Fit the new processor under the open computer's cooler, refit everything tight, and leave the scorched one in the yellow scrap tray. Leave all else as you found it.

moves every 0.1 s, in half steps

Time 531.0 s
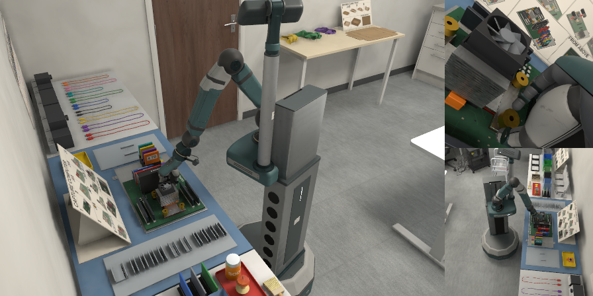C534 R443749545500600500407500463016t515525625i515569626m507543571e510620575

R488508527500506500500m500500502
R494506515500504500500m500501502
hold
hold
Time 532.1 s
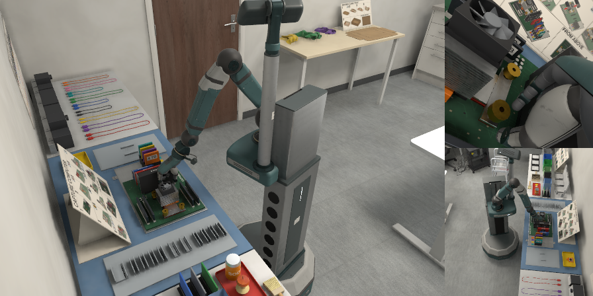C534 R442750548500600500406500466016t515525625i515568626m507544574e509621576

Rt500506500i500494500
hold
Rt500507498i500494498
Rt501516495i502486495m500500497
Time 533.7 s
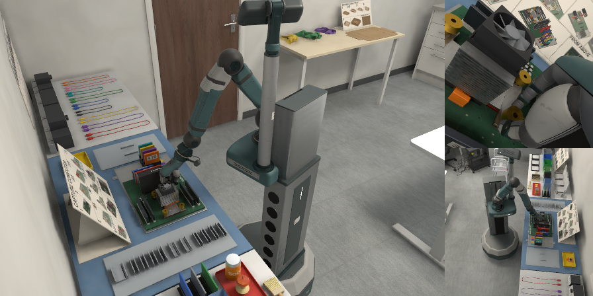C534 R444750546500600500407500463009t518532624i515568627m506544574e510620575

R490502533t496498500i500493498
R481500510t498499500i500492498
R480500486501498498500i500494499
R489500472500494500500i500499500
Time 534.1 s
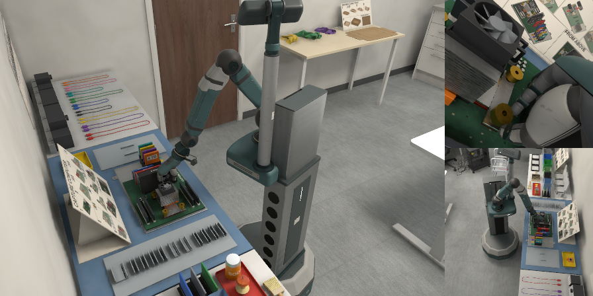C534 R441750547500600500406500465008t513529625i516560625m506544574e508621576

R502500467500492500500i500501501
R506500462500492500500
R511500470500494500500t508507499i500501500
R519500490t509511499i500501500
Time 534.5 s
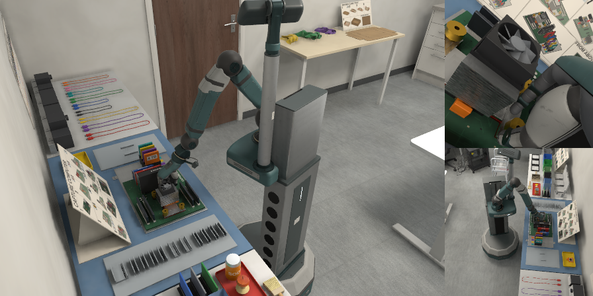C534 R443750541500600501408501460014t512524625i516562626m506544574e509622573

R519500511499502502500t506512498
R509498527499506502500
R499500536500508500500t499500500
R495502541501510498500t497497500i499497499
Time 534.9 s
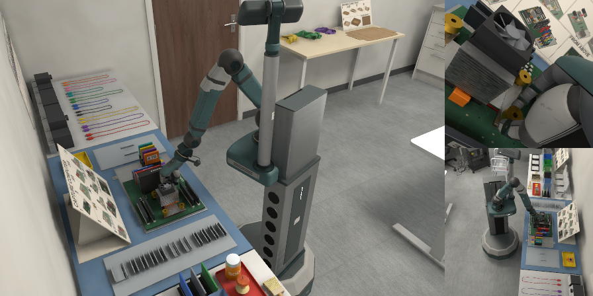C534 R445750546500600500407500463008t518533624i515569627m506544574e510620575

R488502532t496497500i500493498
R479500511i500491498
R480500486500498500500
R491500473500494500500i500499500
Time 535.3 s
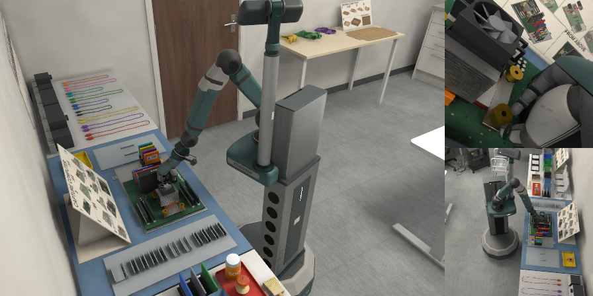C534 R441750547500600500406500465008t513529624i516560625m506544574e508621576

R502500467500492500500i500502500
R506500462499492502500t504503500
R511500470499494502500t508507500
R519500488t509511499
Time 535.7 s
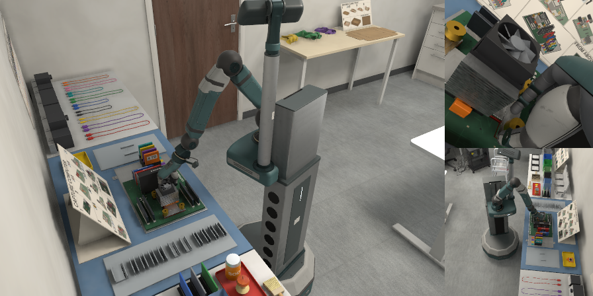C534 R443750541500600500408500460012t514526625i516562625m506544575e509622573

R519500511500502500500t506512499
R509500527500506500500
R499500536500508500500t499500500i500500501
R495502541500510500500t497498500
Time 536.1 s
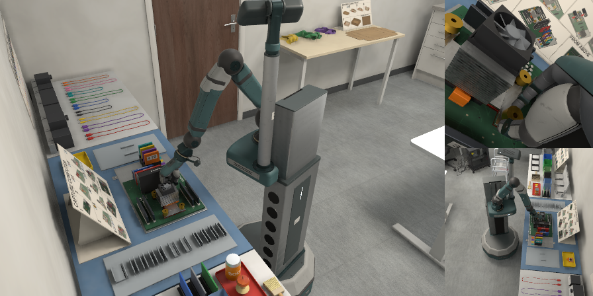C534 R445750546499600500407499463008t518533625i515569627m506544575e510620575

R490502533t496498500i500493499
R481502510i500491498
R480500486501498498500
R489500472501494498500i500499500
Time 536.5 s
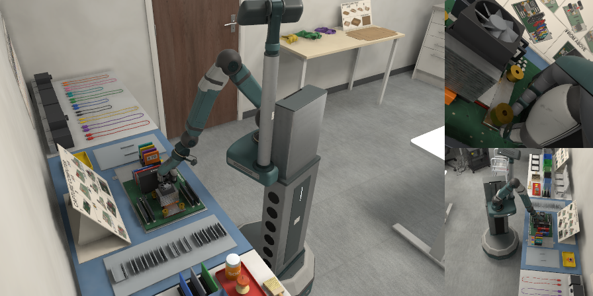C534 R441751547500600500406500465008t513529625i516560625m506544574e508621576

R500498466500492500500i500502501
R506500462499492502500t504503499i500502500
R511500470499494502500t507507499
R519498488t509511499
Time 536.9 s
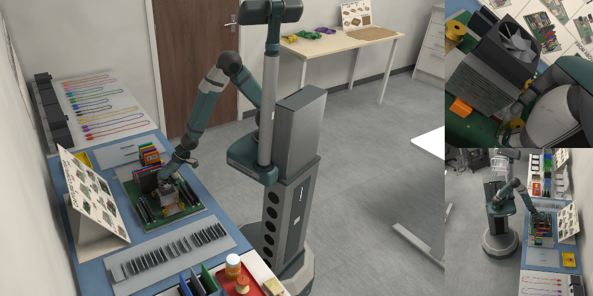C534 R443751541500600500408500460012t514526625i516561625m506544575e508622573

R519498511500502500500t506512498
R509500527500506500500t503508498
R499502536500508500500t499500500
R495502541500510500500t497497501
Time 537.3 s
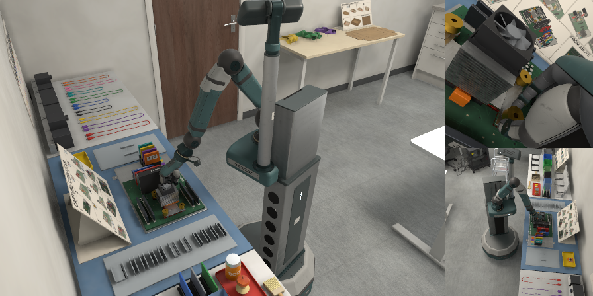C534 R445750545499600500407499463008t518533624i515568626m506544575e510621575

R490502533i500494499
R481500512i500492499
R479500488i500494499
R489500472500494500500i500499500
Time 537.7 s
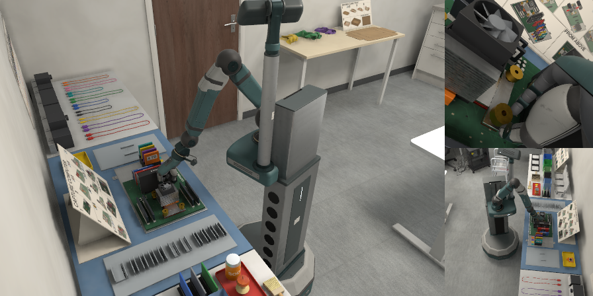C534 R441751547500600500406500465008t513529625i516560625m506544574e508621576

R503500465500492500500i500501500
R507500460500490500500t504504499
R511500470t507507499
R519498490t508511498
